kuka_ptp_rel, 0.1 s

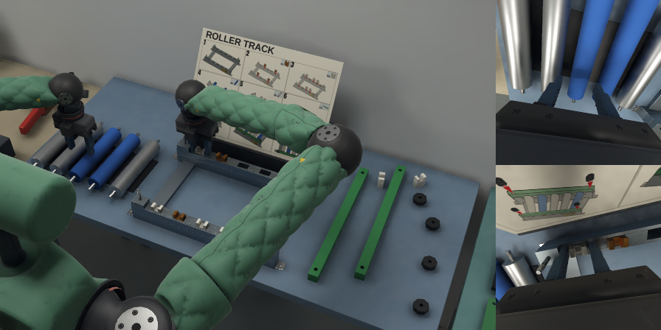R joints 104 22 -108 98 -86 73 -106, 783 46 66, 11 0 -99, 2 -100 0, 38. L joints 97 69 -97 124 -88 88 -124, 622 346 87, 0 0 -100, 1 -100 0, 57. Torso joints 592. Base. Camera -390 -682 1322, 65 32 -69, 43 -90 -1

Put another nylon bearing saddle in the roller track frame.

R: PTP_REL {A1 0.03, A2 0.02, A3 0.03, A4 -0.01, A5 0.10, A6 0.10, A7 -0.06}
R: GRIP(39.2)
